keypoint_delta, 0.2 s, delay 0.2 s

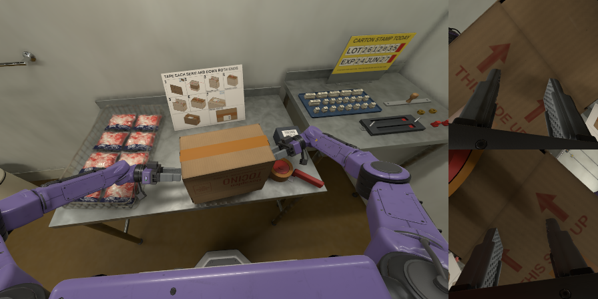R 190 604 401, -91 18 -37, 17 -65 -74, 50. L -181 604 316, 98 19 6, -17 64 75, 50. Base. Head -4 54. Camera 732, 0 81 59, 100 0 0

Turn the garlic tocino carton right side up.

R478487495499500500498498501 L519487506501498499500496501 B500500500
